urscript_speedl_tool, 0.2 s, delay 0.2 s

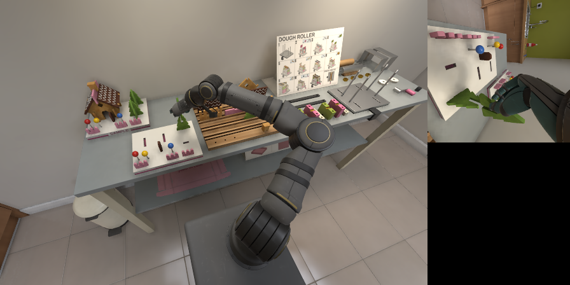R -135 469 522, -19 76 62, -92 9 -39, 3, tips 13 32 105, 18 48 105, 3 47 105. Base. Head -18 52. Camera 1471, 0 79 62, 100 0 0

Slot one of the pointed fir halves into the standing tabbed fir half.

speedl(in_tool([0.012, 0.001, 0.021, 0.00, 0.00, 0.00]), a=5)
rq_move(255)
set_thumb([0.000, 0.000, 0.000])
set_index([0.000, 0.000, 0.000])
set_middle([0.000, 0.000, 0.000])
set_base([0.000, 0.000, 0.00])
set_head([0.00, 0.00])
